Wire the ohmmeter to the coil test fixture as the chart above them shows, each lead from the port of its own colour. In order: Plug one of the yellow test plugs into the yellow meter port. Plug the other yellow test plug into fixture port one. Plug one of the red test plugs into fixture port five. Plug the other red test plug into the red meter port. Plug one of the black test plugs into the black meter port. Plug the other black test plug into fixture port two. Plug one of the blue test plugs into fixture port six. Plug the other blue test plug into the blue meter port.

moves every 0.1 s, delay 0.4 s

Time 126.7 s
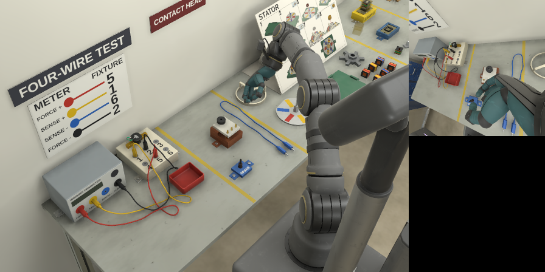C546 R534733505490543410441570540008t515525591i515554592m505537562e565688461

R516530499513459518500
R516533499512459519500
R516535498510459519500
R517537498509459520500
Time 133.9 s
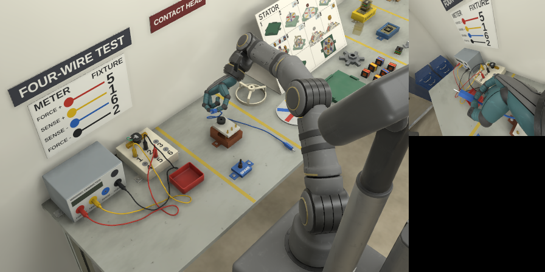C546 R502729491493541409415545527000t515530590i516545592m506537554e558684457

R471499495466531486500
R474500496465530487500
R476500496464529487500
R478502497463528487500
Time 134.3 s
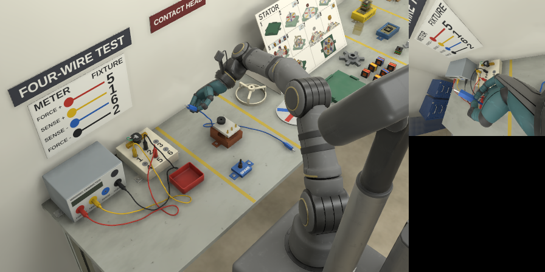C546 R490726489464515408435567536000t515530590i516545592m506537554e557681455

R479502497462527488500
R481504497462526488500
R484504498461525488500
R486505499460524488500
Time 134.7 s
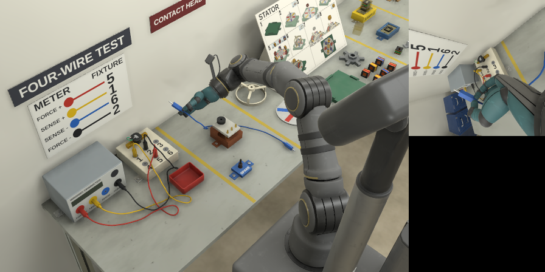C546 R479725488431485429460590519000t515530590i516545592m506537554e556678451

R487506500460524489500
R488507500459523490500
R489508500459522490500
R490509501458521490500t500504498
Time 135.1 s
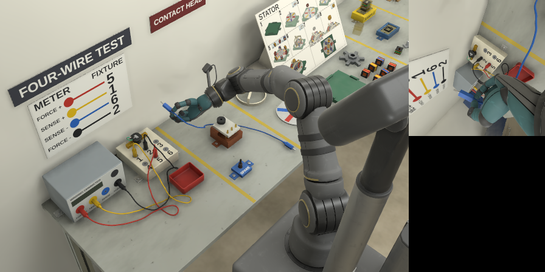C546 R473726488414472458473596491000t515530590i516545592m506537554e556676449

R491510502458521490500t500503499m500500501
R493511503458521491500i500497499
R494513504457520492500m500500502
R495515505457520493500
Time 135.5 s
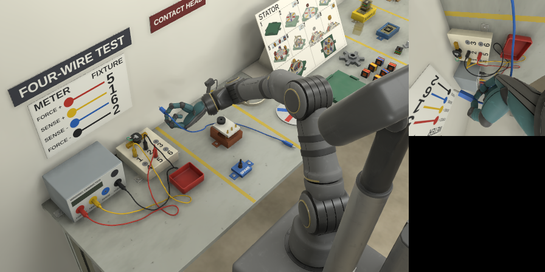C546 R469728490404472497477585453000t515530590i516545592m506537554e555674446

R496518505457519493500
R496522505457519493500
R497526506457518494500
R498530506459517494500
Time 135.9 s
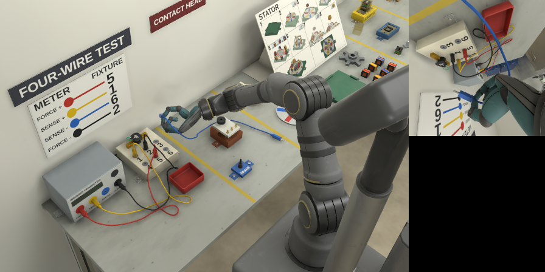C546 R466734492406492533468552421000t514530591i516545592m506537556e554673445

R498533506463515495500
R499534504470513496500
R499532502477510497500
R500523501486506498500
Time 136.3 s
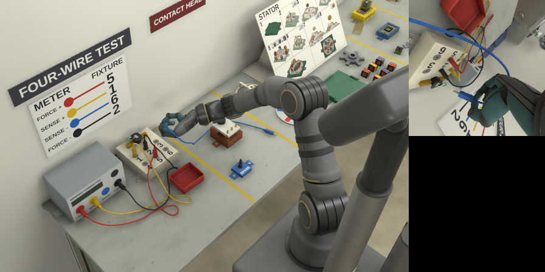C546 R465743495415520549452513413000t514530591i516545592m506537556e553676448

R500514501492503499500
hold
hold
R500500500
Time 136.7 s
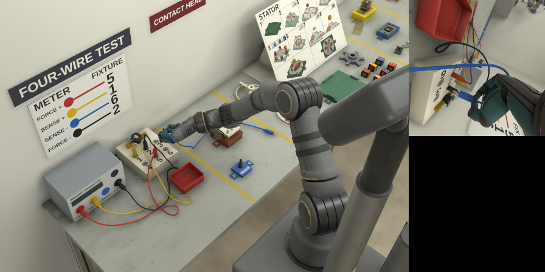C546 R465753496423538551442491419000t514530591i516545592m506537556e551679451

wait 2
R501503501499500499500
R502506501
R502507501499500498500
R501507500
R500506500
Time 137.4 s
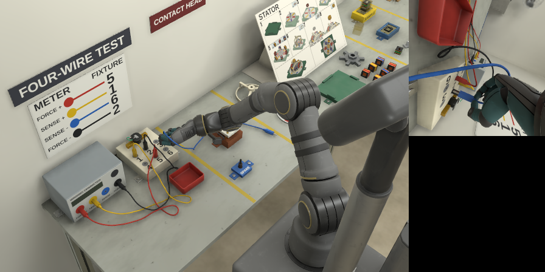C546 R465756496424541550441488420000t514530591i516545592m506537556e551681453

R500507500
R500506500
R500505500
hold
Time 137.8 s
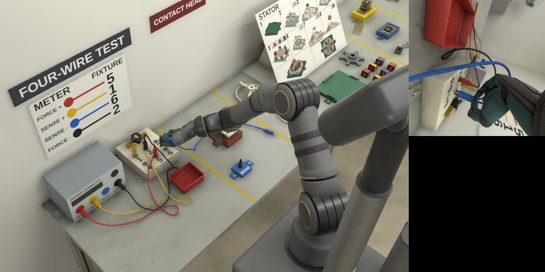C546 R466758496424542550441488420000t514530591i516545592m506537556e550682453

hold
hold
R501502501t502506498i501494497m500500501
R501504502t502509495i502491494m499500500
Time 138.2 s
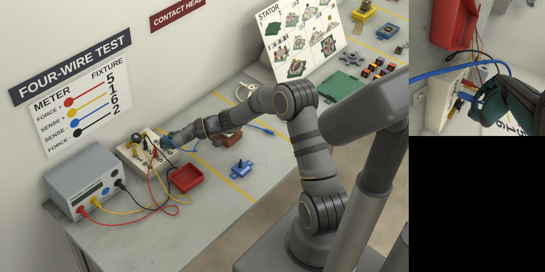C546 R466760496424543550441488420000t514530591i516545592m506537556e550683454

R502506503t503513493i503487492m500500499
R502507503t503514492i503486491m500500498
R502508502m500500498
R502508502m500500498
R503510502t503514492m500501498
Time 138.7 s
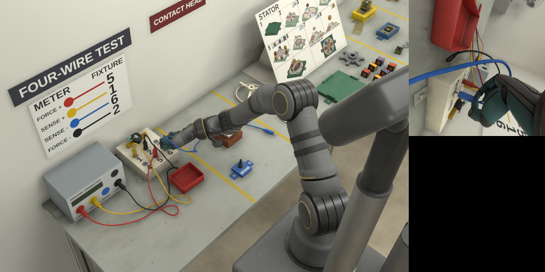C546 R466760496424543550441488420000t513531591i516545592m505537557e550683454

R503511503
R503513504
R504515504499501499500
R503515504
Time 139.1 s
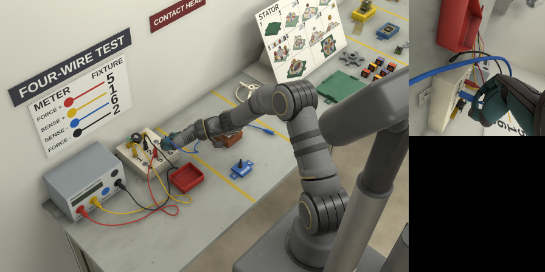C546 R466762496424542550441488420000t514531591i516545592m505537554e550684455

R504515504
R504517504
R503519503
R499501502500500500500
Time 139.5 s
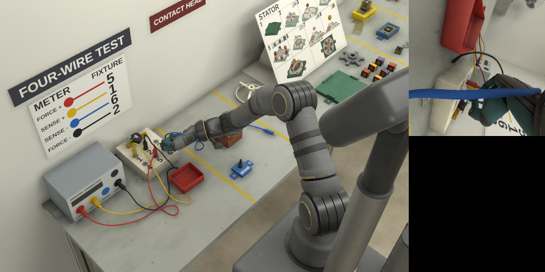C546 R466763496424542550441487420000t513532591i515546592m505538553e550686456

hold
hold
R500501502500500500500
hold
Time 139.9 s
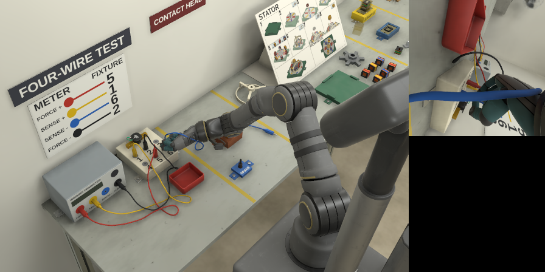C546 R466763496423541550441487420000t513533590i515547592m505538553e550686457

hold
R500500501
hold
hold
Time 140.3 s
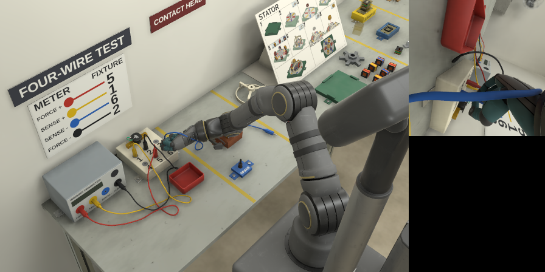C546 R466763496424541550441486420000t513533591i516546592m505538553e550686456

hold
R500500500
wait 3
R500500501t503514491
Rt502510494i502489493m500500501
Rt501502497i500499497m500499505
Rt501494499i499507499m500498507
Rt501493500i499509500m500499507
Rt501493501i499508500
Ri499504500
